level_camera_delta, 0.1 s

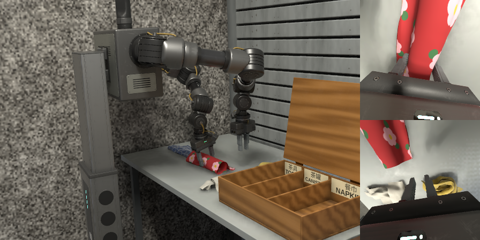R 256 527 1821, 0 100 0, 84 0 54, 24. L 95 609 1910, 17 98 11, -82 21 -53, 58. Base. Camera 639, -1 21 98, 100 6 0

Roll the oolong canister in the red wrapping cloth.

R500500500 L500499500500500500496 B500500500
